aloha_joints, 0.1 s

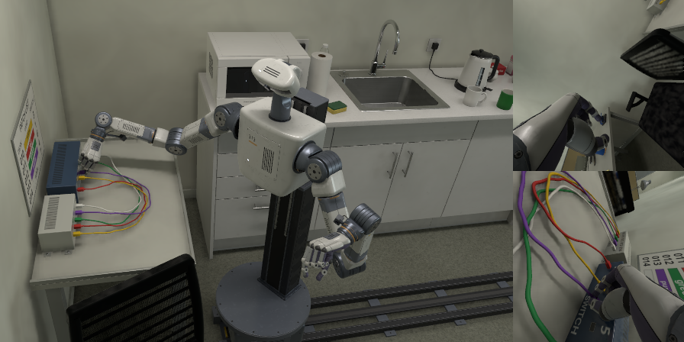R joints 8 47 41 68 71 -86 -107, 453 -675 58, 42 -28 -86, 56 83 0, 0, tips 20 38 124, 19 54 125, 7 45 63, -10 42 56, -22 42 51. L joints 6 32 56 134 70 -97 -43, 399 451 277, 58 22 -78, -73 56 -39, 15, tips 15 -26 124, 15 -69 125, 6 -44 74, -10 -41 66, -22 -39 59. Torso joints 659. Base. Camera 1280 929 1303, -63 -52 -57, -68 73 8
[0.097, 0.551, 0.980, 2.345, 1.223, -1.686, -0.751, 0.16, 0.015, -0.026, 0.124, 0.015, -0.069, 0.125, 0.006, -0.044, 0.074, -0.010, -0.041, 0.066, -0.022, -0.039, 0.059, 0.135, 0.816, 0.722, 1.186, 1.233, -1.505, -1.876, 0.00, 0.020, 0.038, 0.124, 0.019, 0.054, 0.125, 0.007, 0.045, 0.063, -0.010, 0.042, 0.056, -0.022, 0.042, 0.051, 0.659, 0.000, 0.000, 0.000]

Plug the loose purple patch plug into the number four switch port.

[0.096, 0.551, 0.982, 2.345, 1.225, -1.687, -0.752, 0.16, 0.015, -0.026, 0.124, 0.015, -0.069, 0.125, 0.006, -0.044, 0.074, -0.010, -0.041, 0.066, -0.021, -0.039, 0.059, 0.106, 0.801, 0.744, 1.224, 1.235, -1.505, -1.868, 0.00, 0.017, 0.059, 0.115, 0.020, 0.033, 0.115, 0.007, 0.045, 0.063, -0.010, 0.042, 0.056, -0.021, 0.041, 0.052, 0.659, 0.000, 0.000, 0.000]
